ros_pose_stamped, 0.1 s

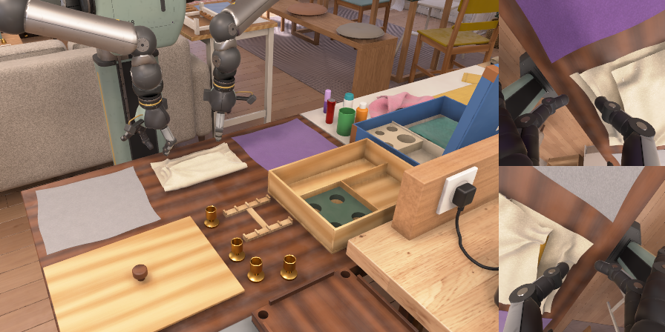R 464 -135 858, -13 7 -99, -88 -47 8, 35, tips 0 -27 145, 23 101 131, 0 26 146, -23 98 133. L 477 57 859, -14 -6 -99, 83 -55 -8, 36, tips 0 27 145, 23 -102 129, 0 -26 146, -23 -102 129. Base. Camera 1503 -515 1505, -70 46 -55, 55 83 0
right_pose: {position: {x: 0.4640, y: -0.1347, z: 0.8575}, orientation: {x: 0.855, y: -0.513, z: -0.073, w: 0.004}}
right_gripper: {position: 0.0351}
right_thumb: {thumb_x: 0.0000, thumb_y: -0.0273, thumb_z: 0.1450}
right_index: {index_x: 0.0230, index_y: 0.1010, index_z: 0.1306}
right_middle: {middle_x: 0.0000, middle_y: 0.0255, middle_z: 0.1463}
right_ring: {ring_x: -0.0230, ring_y: 0.0978, ring_z: 0.1333}
left_pose: {position: {x: 0.4773, y: 0.0568, z: 0.8591}, orientation: {x: -0.878, y: -0.472, z: 0.074, w: 0.007}}
left_gripper: {position: 0.0356}
left_thumb: {thumb_x: 0.0000, thumb_y: 0.0274, thumb_z: 0.1447}
left_index: {index_x: 0.0230, index_y: -0.1025, index_z: 0.1291}
left_middle: {middle_x: 0.0000, middle_y: -0.0258, middle_z: 0.1462}
left_ring: {ring_x: -0.0230, ring_y: -0.1024, ring_z: 0.1293}
base: {forward: 0.0000, left: 0.0000, turn_left: 0.000}

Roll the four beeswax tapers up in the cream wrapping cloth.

right_pose: {position: {x: 0.4563, y: -0.1338, z: 0.8522}, orientation: {x: 0.816, y: -0.571, z: -0.083, w: -0.002}}
right_gripper: {position: 0.0357}
right_thumb: {thumb_x: 0.0000, thumb_y: -0.0274, thumb_z: 0.1450}
right_index: {index_x: 0.0230, index_y: 0.1031, index_z: 0.1290}
right_middle: {middle_x: 0.0000, middle_y: 0.0256, middle_z: 0.1463}
right_ring: {ring_x: -0.0230, ring_y: 0.1025, ring_z: 0.1286}
left_pose: {position: {x: 0.4692, y: 0.0577, z: 0.8538}, orientation: {x: -0.842, y: -0.532, z: 0.085, w: 0.001}}
left_gripper: {position: 0.0362}
left_thumb: {thumb_x: 0.0000, thumb_y: 0.0276, thumb_z: 0.1447}
left_index: {index_x: 0.0230, index_y: -0.1020, index_z: 0.1296}
left_middle: {middle_x: 0.0000, middle_y: -0.0259, middle_z: 0.1460}
left_ring: {ring_x: -0.0230, ring_y: -0.1026, ring_z: 0.1291}
base: {forward: 0.0000, left: -0.0001, turn_left: 0.000}
